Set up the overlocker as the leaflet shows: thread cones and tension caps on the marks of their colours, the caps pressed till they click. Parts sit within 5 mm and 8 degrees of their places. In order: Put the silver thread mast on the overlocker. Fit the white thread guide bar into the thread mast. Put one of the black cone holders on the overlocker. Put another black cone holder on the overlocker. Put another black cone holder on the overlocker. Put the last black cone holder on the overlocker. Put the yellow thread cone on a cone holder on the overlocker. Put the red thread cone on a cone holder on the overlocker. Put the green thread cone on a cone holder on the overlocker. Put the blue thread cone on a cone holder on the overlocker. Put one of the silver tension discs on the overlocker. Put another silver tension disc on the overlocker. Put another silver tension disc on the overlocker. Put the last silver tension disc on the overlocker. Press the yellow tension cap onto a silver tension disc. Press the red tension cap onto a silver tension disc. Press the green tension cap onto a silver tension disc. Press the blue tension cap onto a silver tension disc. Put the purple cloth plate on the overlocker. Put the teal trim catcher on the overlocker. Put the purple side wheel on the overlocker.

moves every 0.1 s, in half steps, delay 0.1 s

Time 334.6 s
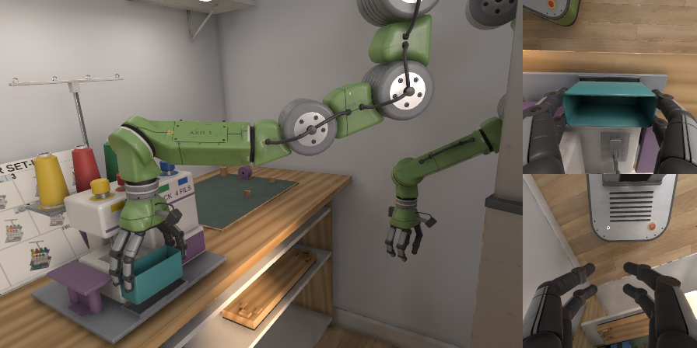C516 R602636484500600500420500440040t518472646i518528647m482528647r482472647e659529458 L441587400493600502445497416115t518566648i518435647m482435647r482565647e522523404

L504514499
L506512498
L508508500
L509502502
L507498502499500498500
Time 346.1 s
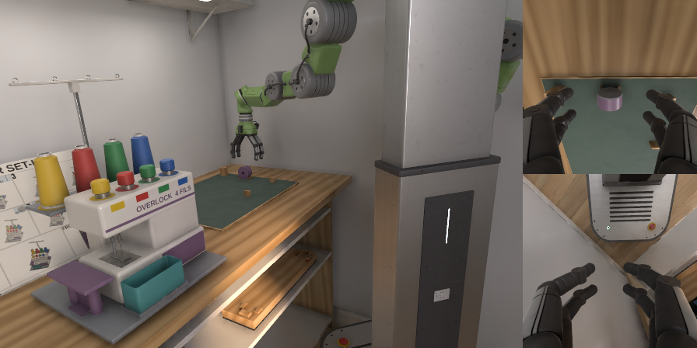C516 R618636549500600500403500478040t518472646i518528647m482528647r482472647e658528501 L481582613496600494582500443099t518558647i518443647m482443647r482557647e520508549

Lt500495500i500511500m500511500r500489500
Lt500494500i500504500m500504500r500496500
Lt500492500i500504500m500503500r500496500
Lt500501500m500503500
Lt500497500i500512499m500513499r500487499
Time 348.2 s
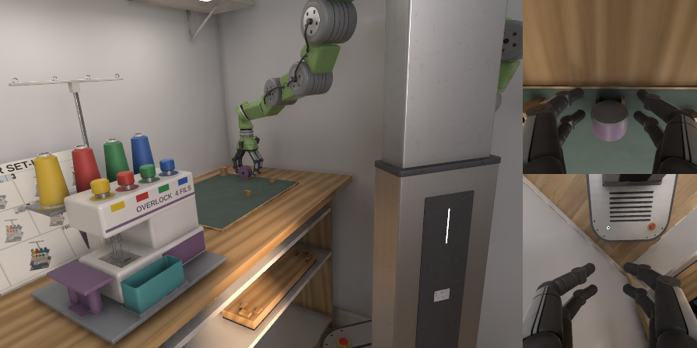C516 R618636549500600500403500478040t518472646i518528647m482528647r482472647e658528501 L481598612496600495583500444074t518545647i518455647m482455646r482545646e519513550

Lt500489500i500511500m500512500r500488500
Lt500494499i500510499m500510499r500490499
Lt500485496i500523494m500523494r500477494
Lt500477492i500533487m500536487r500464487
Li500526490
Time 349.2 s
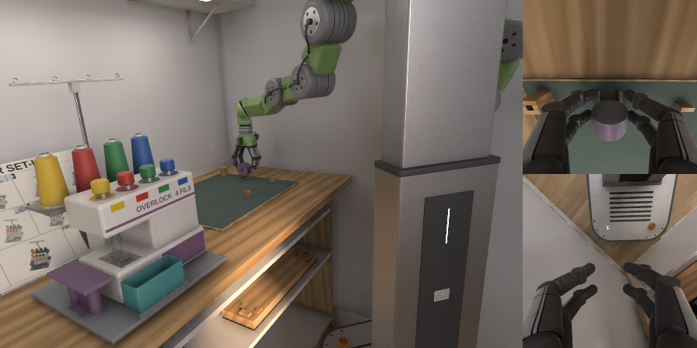C516 R618636549500600500403500478040t518472646i518528647m482528647r482472647e658528501 L480591606496600495583500444042t518529647i518472647m482466648r482534648e521515541

L479486381
L479486381m500508499r500492498e522528417
L479488383m500509498r500491498
L479488381
L479488381m500510498r500491498
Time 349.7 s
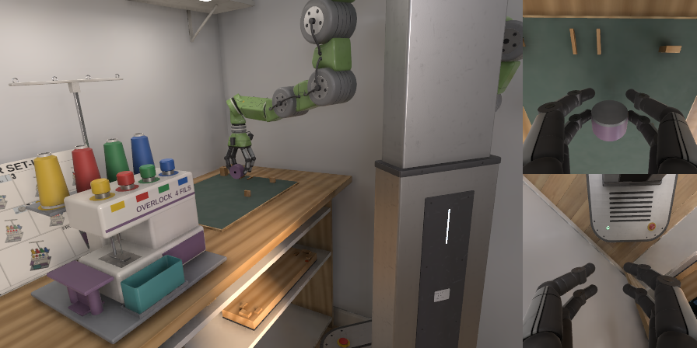C516 R618636548500600500403500478040t518472646i518528647m482528647r482472647e658528501 L474588580496600496583501444044t518530647i518471647m482466648r482533647e525521523

L479486381m500510498r500490498
L479486381m500511498r500489498
L479486381
L479488381m500512497r500488497
L479488381m500513497
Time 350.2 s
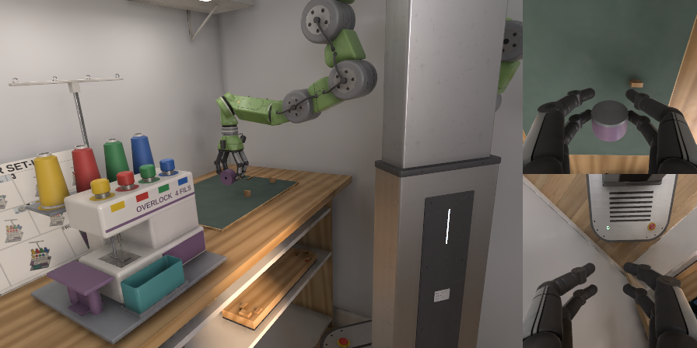C516 R618636548500600500403500478040t518472646i518528647m482528647r482472647e658528501 L468584547496600496583500444044t518530647i518471647m482467647r482533647e534523505

L479488381r500487497
L479488381498498501500m500513497r500486497
L479488381m500514497
Re500498500 L479486383r500485497e507510481
L479486381m500515497
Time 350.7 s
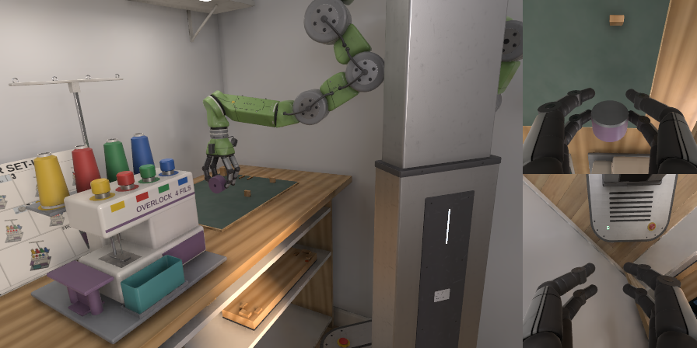C516 R618636548500600500403500478040t518472646i518528647m482528647r482472647e658528501 L462581517497600496584501445044t518530647i518471647m482467647r482533647e538523497

L479488381r500484497
L477486384m500516496r500483496
L477486384
L480488387m500517496r500482496
L482492401
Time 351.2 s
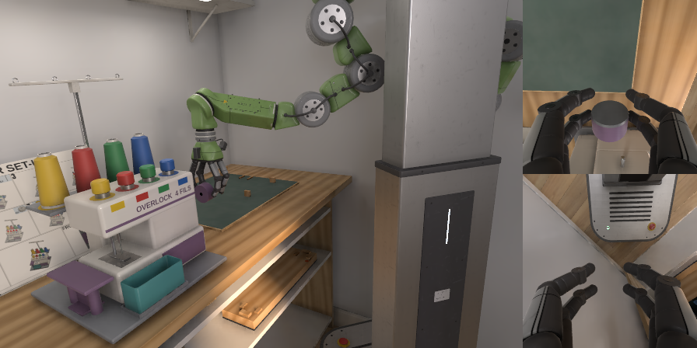C516 R618636548500600500403500478040t518472646i518528647m482528647r482472647e658528501 L457579490497600496584500445044t518530647i518471647m482467647r482533647e535524494

L488500429m500517496r500481496
L492506459m500518496
L497508482r500480496
L501504496m500519496r500480495
L502502501r500479495
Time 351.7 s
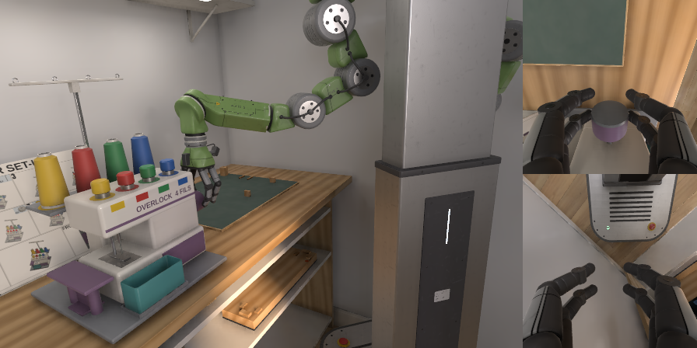C516 R617636548500600500403500478040t518472646i518528647m482528647r482472647e658528501 L453579474497600495583500445044t518530647i518471647m482467647r482533647e531524491

L502502501m500520495
Lr500478495
hold
Lm500521495r500478494
Lr500477494
Lm500522495
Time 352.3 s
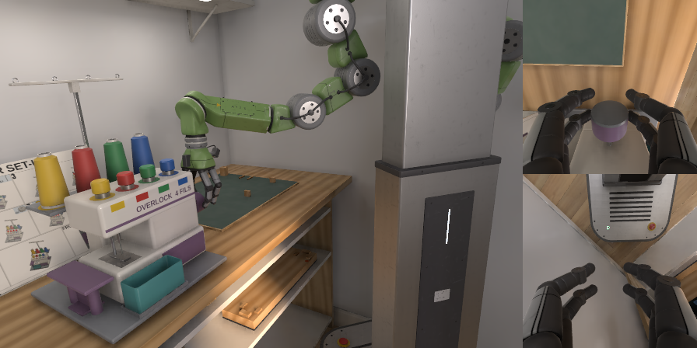C516 R617636548500600500403500478040t518472646i518528647m482528647r482472647e658528502 L454580474496600495584500445044t518530647i518471647m482467647r482532647e531525491

Lm500522494
L503498503m500523494r500476494
Lr500476493
Lm500524494r500475493
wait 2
L499500496497500503500m500525493r500474493
L496500493493500504500
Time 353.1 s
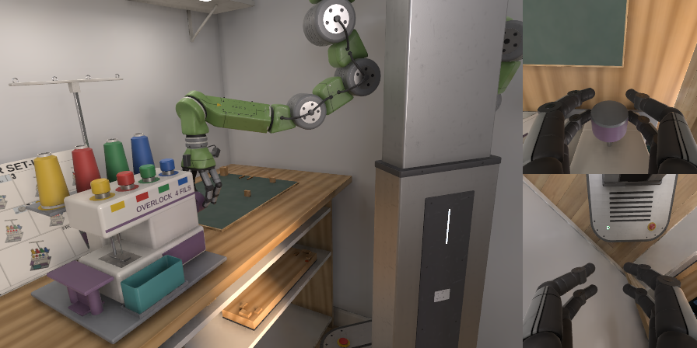C516 R617636548500600500403500478040t518472646i518528647m482528647r482472647e658528501 L454580474496600494584500445044t518530647i518471647m482467647r482532647e532525491

L495500491495500504500m500526493
L494498487r500473492
L492500486m500527493
L492500486
L492498486m500528492r500472492
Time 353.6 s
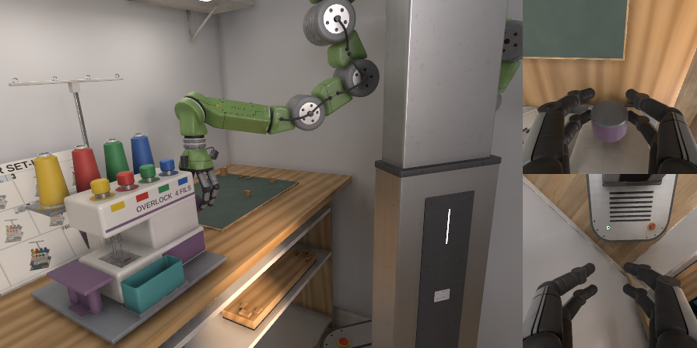C516 R618636548500600500403500478040t518472646i518528647m482528647r482472647e658528501 L451580471494600492584500445044t518530647i518471647m482467647r482532647e530525491

L492498486
L488498480
L487498475m500529492r500471491
L487496475
L489498482m500529491r500470491
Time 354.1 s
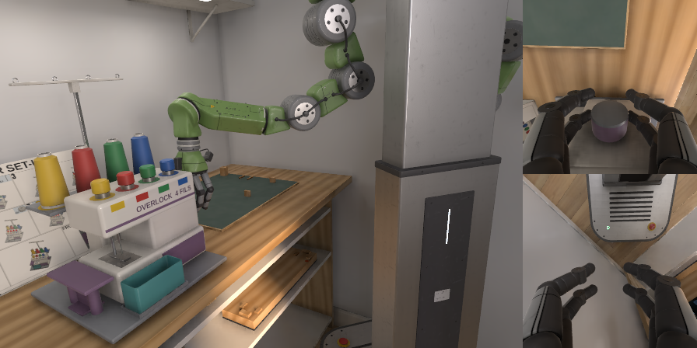C516 R618636548500600500403500478040t518472646i518528647m482528647r482472647e658528501 L448580466495600492584500445044t518530647i518471647m482468647r482532647e526525489

L493498491m500530491
L499498496
hold
Lr500469490
Lt500503500i500497500m500528491r500471491
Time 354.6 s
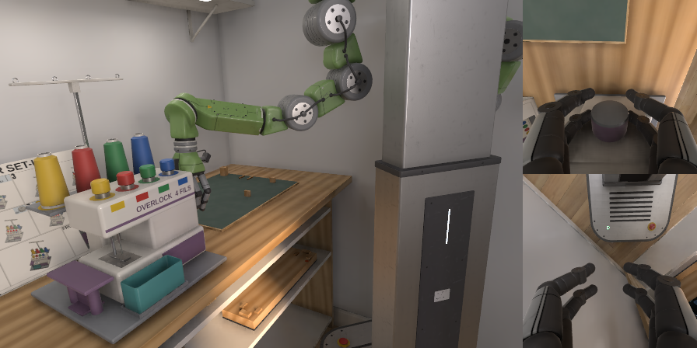C516 R618636548500600500403500478040t518472646i518528647m482528647r482472647e658528501 L447580465495600492584500445044t518530647i518470647m482468647r482532647e525525488

Lt500508500i500491500m500522493r500477493
Lt500513500i500486500m500516495r500484495
Lt500513500i500486500m500511497r500488497
Lm500509497r500490497
Lm500507498r500493498
Lm500504499r500495498
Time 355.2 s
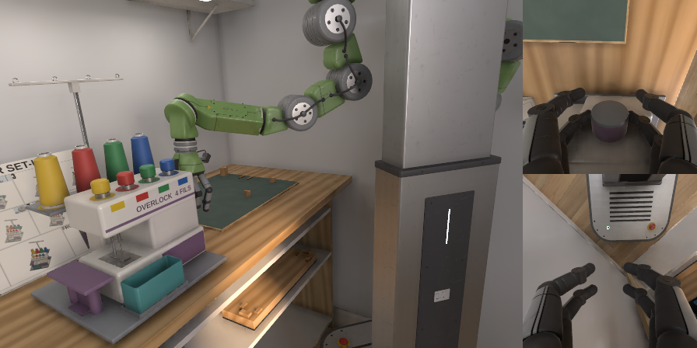C516 R618636548500600500403500478040t518472646i518528647m482528647r482472647e658528502 L447580465495600492584500445074t518545647i518455647m482467646r482533646e525525489

Lm500502500r500497499
Lm500500499r500499500
Lm500498500r500502500
Lm500496500r500504500
Lm500494501r500505500
L502498501m500491501r500507501
Lm500492501r500508501
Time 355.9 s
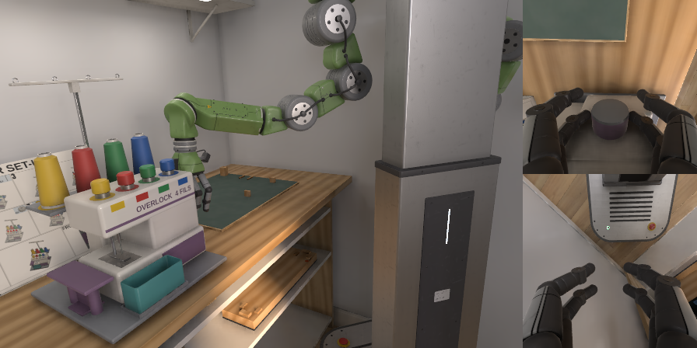C516 R617636548500600500403500478040t518472646i518528647m482528647r482472647e658528502 L447580464494599492584500445076t518546647i518454647m482461646r482538646e525525488

hold
Lm500497500r500504500
hold
hold
L503498503
L517492524
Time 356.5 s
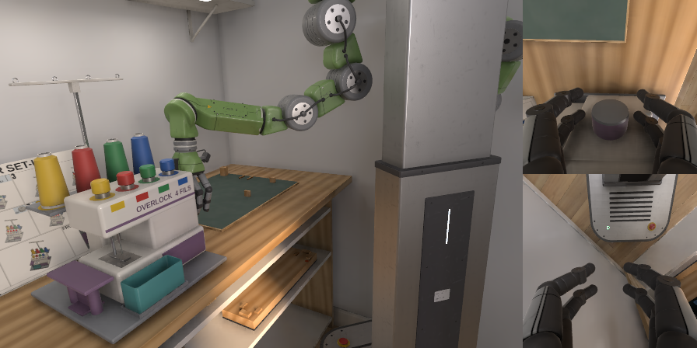C516 R617636548500600500403500478040t518472646i518528647m482528647r482472647e658528501 L447580465494599492584500445076t518546647i518454647m482454647r482546647e525525489

L531484549
L537466573
L535446586
L527432588e524480518
L520430586e510488514
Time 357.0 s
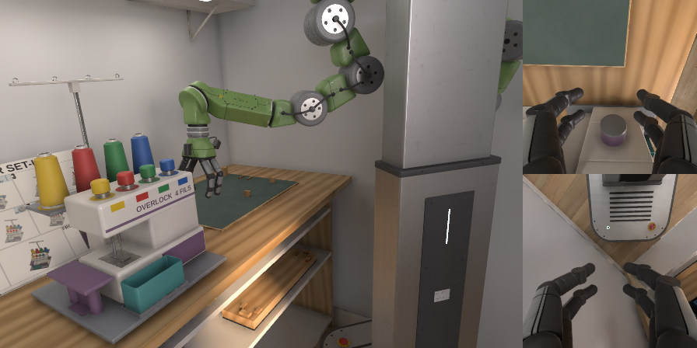C516 R618636548500600500403500478040t518472646i518528647m482528647r482472647e658528502 L455570482493599491584501445076t518546647i518454647m482454647r482546647e534522493

L516438570e501490512
L510454551e498488509
L506474527e497492505
L503490512e498496501
Le498498501
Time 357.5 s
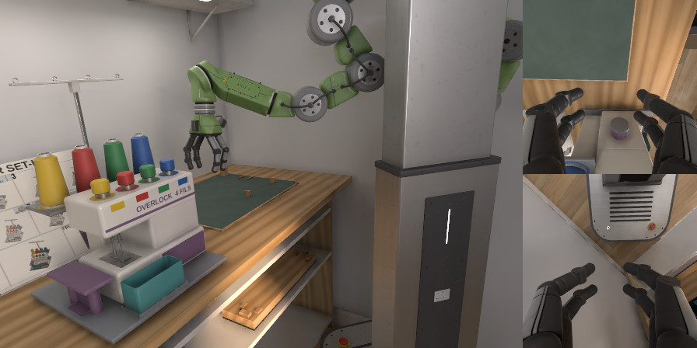C516 R618636548500600500403500478040t518472646i518528647m482528647r482472647e658528502 L457560494494599491584500445076t518546647i518454647m482454647r482546647e535520495

hold
hold
hold
hold
hold
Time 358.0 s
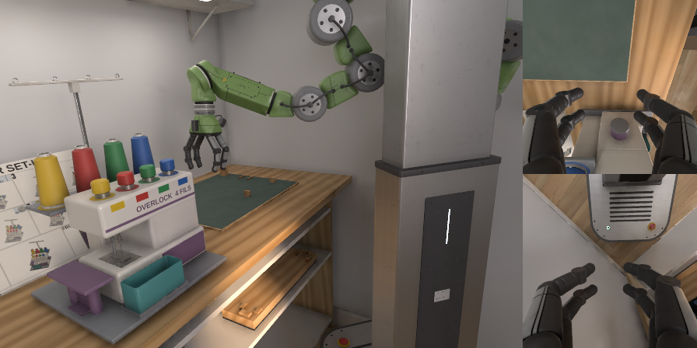C516 R618636548500600500403500478040t518472646i518528647m482528647r482472647e658528502 L457560494494599492584500445076t518546647i518454647m482454647r482546647e534520495

hold
hold
hold
hold
hold
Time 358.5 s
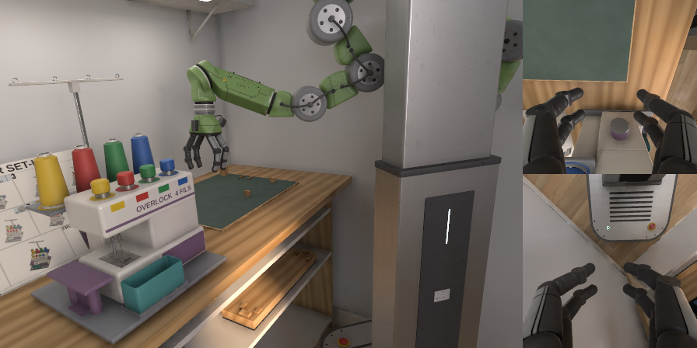C516 R618636548500600500403500478040t518472646i518528647m482528647r482472647e658528502 L457560494494599492584500445076t518546647i518454647m482454647r482546647e534520495

done
